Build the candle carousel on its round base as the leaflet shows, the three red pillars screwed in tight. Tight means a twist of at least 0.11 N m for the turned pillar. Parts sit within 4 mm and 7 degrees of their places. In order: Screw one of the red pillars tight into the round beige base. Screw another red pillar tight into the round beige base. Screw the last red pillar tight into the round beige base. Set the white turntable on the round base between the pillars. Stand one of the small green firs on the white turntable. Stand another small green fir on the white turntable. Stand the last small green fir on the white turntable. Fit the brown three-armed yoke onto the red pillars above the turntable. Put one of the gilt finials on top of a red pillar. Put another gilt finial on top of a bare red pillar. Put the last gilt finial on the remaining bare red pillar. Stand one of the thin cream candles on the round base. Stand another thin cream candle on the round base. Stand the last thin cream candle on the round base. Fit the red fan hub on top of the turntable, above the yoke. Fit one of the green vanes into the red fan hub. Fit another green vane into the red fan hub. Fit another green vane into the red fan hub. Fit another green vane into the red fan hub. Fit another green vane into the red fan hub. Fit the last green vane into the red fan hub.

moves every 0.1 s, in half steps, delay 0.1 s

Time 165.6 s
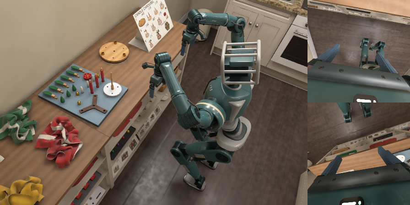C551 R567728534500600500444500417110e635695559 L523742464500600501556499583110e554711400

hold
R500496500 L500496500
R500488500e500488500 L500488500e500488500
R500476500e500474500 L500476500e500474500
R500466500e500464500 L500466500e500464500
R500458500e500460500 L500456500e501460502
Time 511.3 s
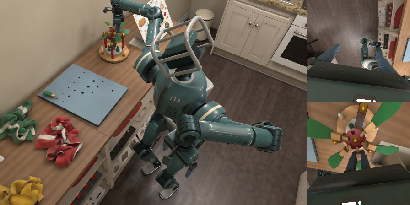C551 R457757608502600499503501600013e516694563 L536697341499600500438499578110e607665351

hold
hold
hold
R500498500
hold
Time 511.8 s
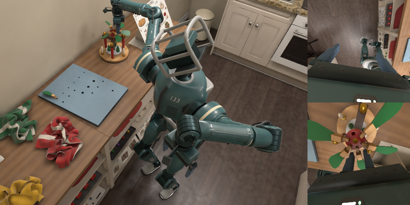C551 R457757608502600499503501600027e516694563 L536697341499600500438499578110e607665351

R500492500
R499472498
R494450492500494500500
R479436472500478500500e497480493
R463440451500462500500
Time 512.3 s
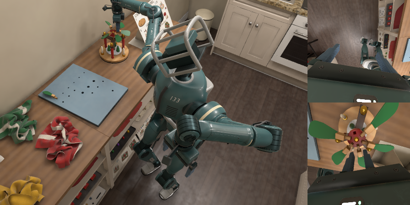C551 R456751607502600499501501600027e516691562 L536697341499600500438499578110e606665351

R449470433500452500500
R439502422500450500500
R438522418500450500500
R438528418498448501500
R439530420498448501500
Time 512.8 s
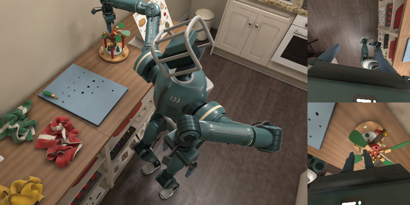C551 R442745588501600501459500591027e512688561 L536697341499600500438499578110e607665351

R439532420498450501500
R440530417500450500500e454522505
R440530417500450500500
R439530420498450501500
R439530420498448501500
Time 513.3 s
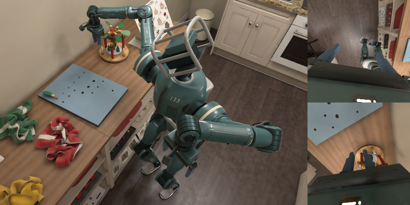C551 R425753565501600501420500560027e500693562 L536697341499600500438499578110e606666351

R438530418498448501500
R439530420500450500500
R440530419500450500500
R440530419500448500500
R439530420498450501500
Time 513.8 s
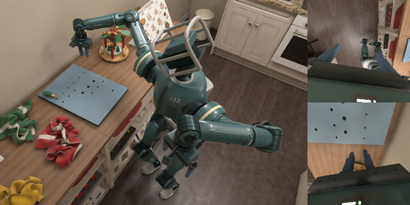C551 R408762543501600501401501515027e481700560 L536697341499600500438499578110e606666351

R438530418498450501500
R438530418500448500500
R439530420500448500500
R439530420499450503500
R438530418499450503500e434566435
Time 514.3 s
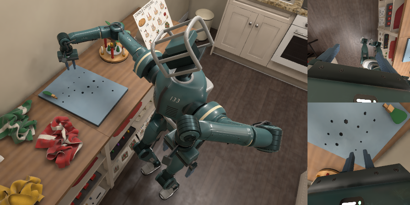C551 R391770520501600500406501466027e460717550 L536697341499600500438499578110e606666351

R438530418500450500500e438558423
R438532418500450500500e443546416
R441538421501448502500
R445544430501450502500
R456556445501456502500
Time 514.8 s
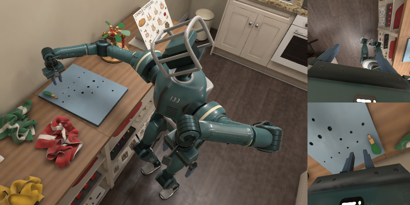C551 R374779498501600500433500426027e443732528 L536697341499600500438499578110e606666351

R470560463501464502500
R485546485501480502500
R495526498
hold
hold
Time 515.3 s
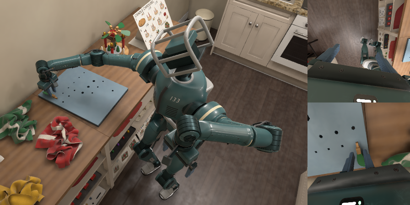C551 R367791489500600501455501411027e438737515 L536697341499600500438499578110e606666351

hold
hold
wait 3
R501510502497500499500
R501518502
R500524500
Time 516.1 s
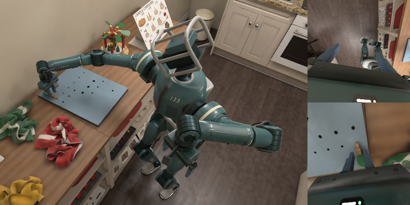C551 R368792489500600500455500411027e438737516 L536697341499600500438499578110e606665351

R500528500
R500528500
R500522500
R500512500
hold
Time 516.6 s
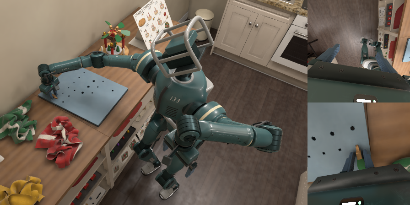C551 R368799489500600499455500411027e438740515 L536697341499600500438499578110e606665351

hold
hold
R500500500500500500473
hold
hold
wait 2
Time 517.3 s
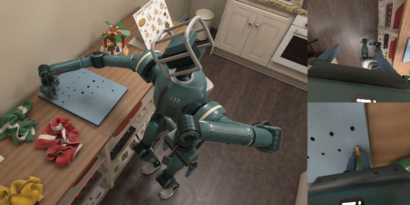C551 R368800489500600499455499411013e439740515 L536697341499600500438499578110e606665351

hold
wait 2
R500486500
R500472500
R503458501500510500500
R503450503500526500500
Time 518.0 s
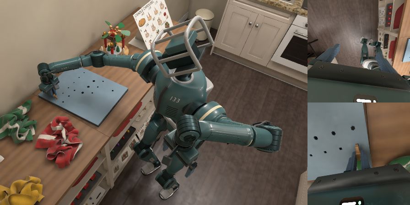C551 R368796489500600499454500411013e438739515 L536697341499600500438499578110e606665351

R507448512500544500500
R512450523501560502500
R520454535503568501500
R527462541502568499500
R528468544500568500500
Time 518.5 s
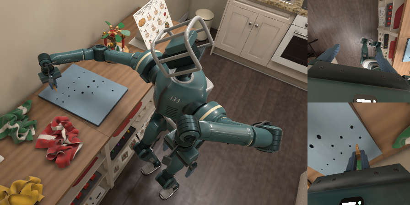C551 R371782495499600501416500445013e440734523 L536697341499600500438499578110e606665351

R529472546500568500500
R530476548502568499500
R531480550502568499500
R533482549502568499500
R531482550502568499500
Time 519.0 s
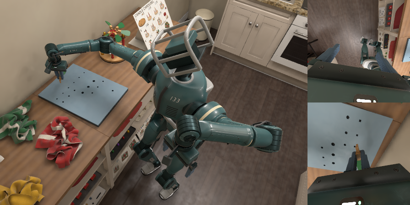C551 R380775509500600502400500507013e448729536 L536697341499600500438499578110e606665351

R531482550502568499500
R532482552502568499500
R532482552500568500500
R533482549500568500500
R533482549502568499500
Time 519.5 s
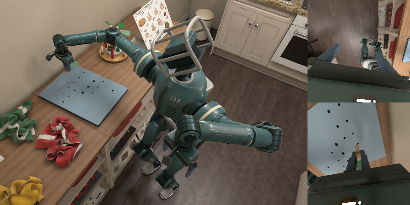C551 R388770523502600502425500567013e457721547 L536697341499600500438499578110e606666351

R531482550502568499500
R531482550501568497500
R532482552501568497500
R532482552499568498500
R531482550500566500500
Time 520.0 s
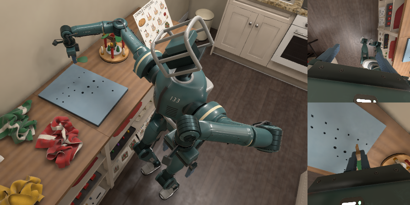C551 R397765537505600501482500598013e466710554 L536697341499600500438499578110e606665351

R531482550502566499500
R531482550501568497500
R531482550499568498500
R530482548499568498500e535480511
R530482548499568498500
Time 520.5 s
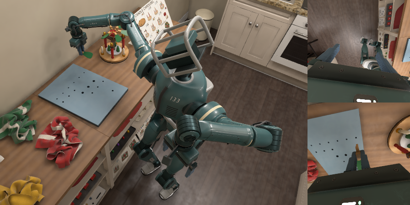C551 R406760551506600497545500589013e477701558 L536697341499600500438499578110e606666351

R529482551499566498500
R529482551500566500500
R531482550500568500500
R531482550500568500500
R528482549499568498500e530486504
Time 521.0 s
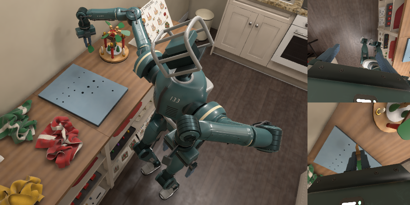C551 R414755564503600493590500543013e486695560 L536697341499600500438499578110e606666351

R528482549499566498500e528490505
R529482551500566500500
R529482551498568501500
R529482551498568501500
R527482551500568500500
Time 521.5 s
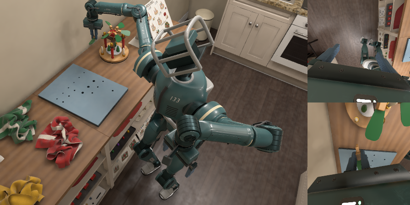C551 R422750578498600491598500479013e494691561 L536697341499600500438499578110e607665351

R527482551500566500500
R527482551500566500500
R527482551499568503500e519492498
R528484553499568503500e517496499
R530488552500568500500e513494499
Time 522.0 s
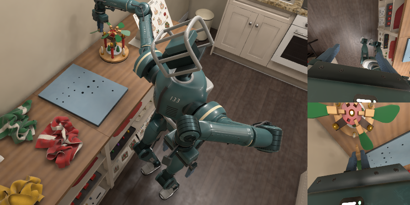C551 R429746593491599493565500424013e499687560 L536697341499600500438499578110e607665351

R530492552500568500500
R528498553501566502500
R525516546501564502500
R520530535501556502500
R511530519501534502500
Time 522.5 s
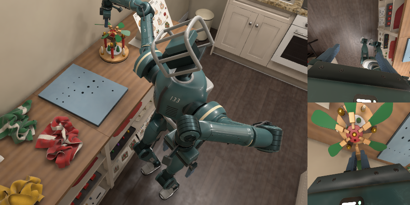C551 R437747606488599499507500400013e502686559 L536697341499600500438499578110e607665351

R502524505
hold
R499504498
hold
hold
hold
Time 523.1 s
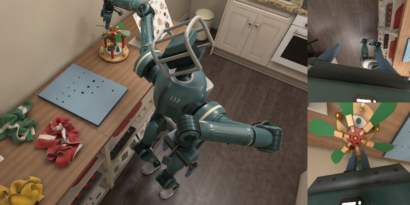C551 R438751608488599501498501400013e502686560 L536697341499600500438499578110e607665351

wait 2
R501502502499502498500
R499506503497502497500
R498510501496502495500
R498512501
R498512501
R500512500
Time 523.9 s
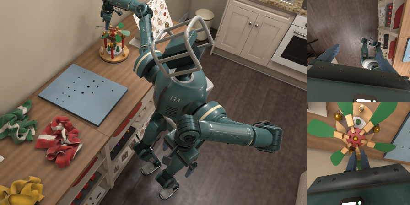C551 R437753608490600499496498400013e500688560 L536697341499600500438499578110e607665351

R500512500
R500510500
R497510499500500496500
R496508500501498487500
R496506500502498479500
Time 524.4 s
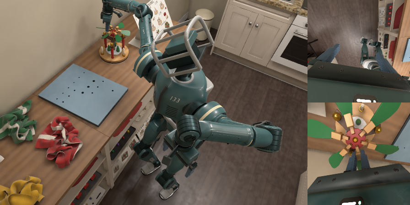C551 R437756608491600499496499400013e499689561 L536697341499600500438499578110e607665351

R496506500502500479500
R496504500503500481500
R497502499501498488500
R500500500
hold
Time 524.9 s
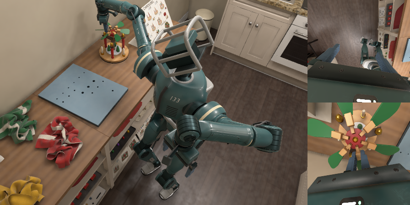C551 R436757608508600500498500400013e488691559 L536697341499600500438499578110e607665351

hold
hold
hold
R500496500499500507500
R502494499499500513500
hold
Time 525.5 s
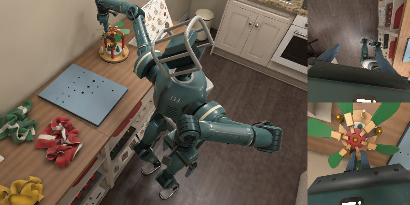C551 R436757608506600500498500400013e489691559 L536697341499600500438499578110e607665351

hold
hold
hold
hold
hold
hold
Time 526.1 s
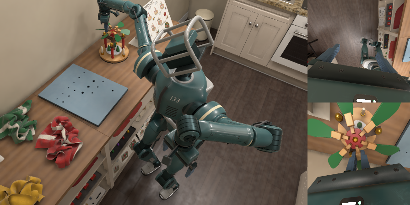C551 R436757608502600500498500400013e492690560 L536697341499600500438499578110e607665351

R500500500500500500514
hold
R500498500
hold
hold
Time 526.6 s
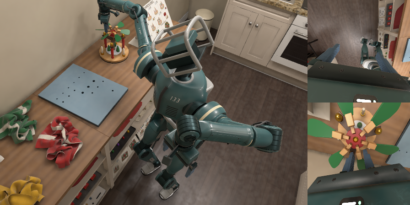C551 R436756608502600500498500400027e492690560 L536697341499600500438499578110e607665351

hold
R500498500
R500488500
R500474500
R500458500
R500446500
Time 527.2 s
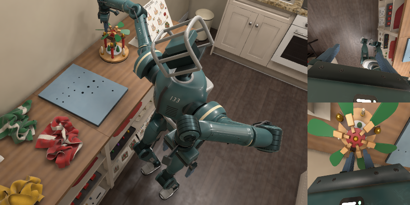C551 R436754608502600500498500400027e492689559 L536697341499600500438499578110e607665351

R500444500
R500454500
R500474500
Re503504503
hold
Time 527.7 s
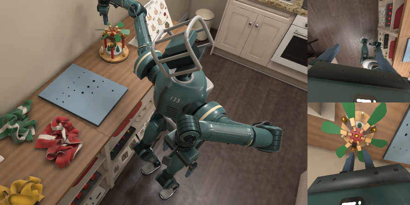C551 R437741608502600500498500400027e491685557 L536697341499600500438499578110e607665351

hold
hold
hold
hold
Re495492493
Re484480483
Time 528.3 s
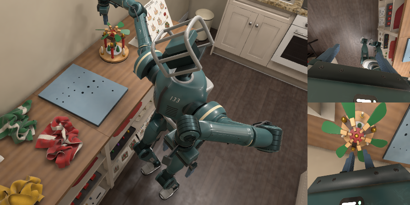C551 R436741608502600500498500400027e491686558 L536697341499600500438499578110e607665351

Re477472477
Re473472475
R500498500e471476474
Re469480474
Re469484474
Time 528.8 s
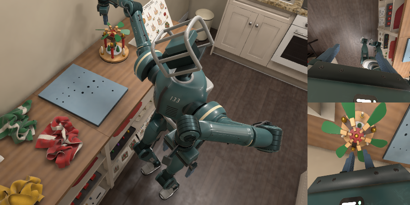C551 R437741608502600500498500400027e485679552 L536697341499600500438499578110e607665351

Re466488473
R498500501e466494473
Re465498474
Re463502475
R500500500501502502500e463502475
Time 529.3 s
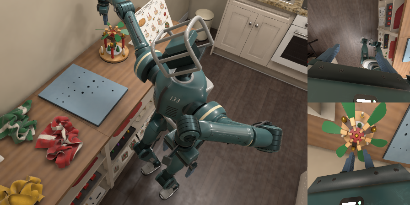C551 R436741608502600500498500400027e475677545 L536697341499600500438499578110e607665351

Re464506477
R499498498500500500500e463512479
Re463516481
Re464518483
Re465524485
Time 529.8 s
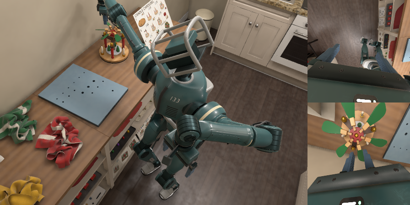C551 R436741608502600500498500400027e465679539 L536697341499600500438499578110e606666351

R498500501e466528487
R498500501e469530490
Re472532491
Re473538492
R497500499e475538493
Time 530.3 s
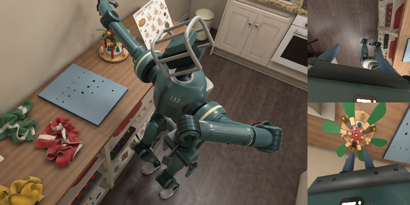C551 R436741608502600500497500400027e456687536 L536697341499600500438499578110e607666351

R499494498500500500540e482530495
R505478498501498502540e492508497
R519466489501496502540
R543466474501496502540
R564474463500496500540
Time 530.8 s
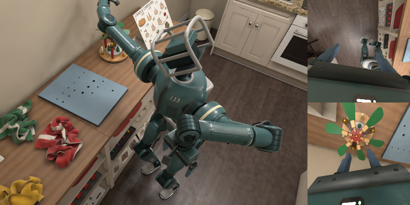C551 R440736607501600501499501400052e452691533 L536697341499600500438499578110e606665351

R575488456498496501540
R580498454498496501540e487478455
R583502455500494500536
R581500456499494498500
R579500456499496498500
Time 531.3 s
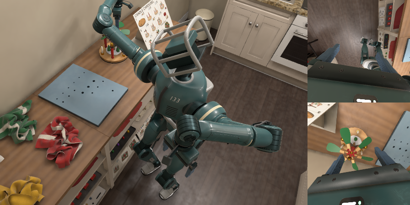C551 R461734594499600501504501400097e448683521 L536697341500600500438499578110e606665351

R572502460500496500500
R556502469e501492487
R535500480499498498500
R516500491
hold
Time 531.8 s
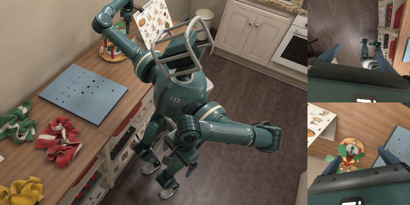C551 R475734586499600501507501400110e448679515 L536697341499600500438499578110e606666351

hold
hold
hold
hold
hold
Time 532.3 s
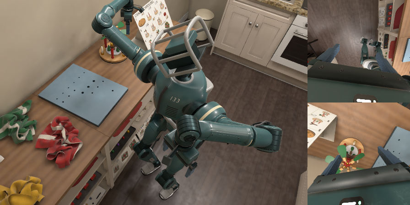C551 R475734586500600500507500400110e448679515 L536697341499600500438499578110e606666351

hold
hold
hold
hold
hold
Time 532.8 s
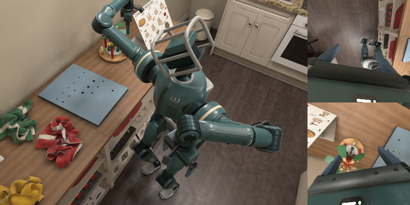C551 R475734586500600500507500400110e448679515 L536697341499600500438499578110e606666351

done
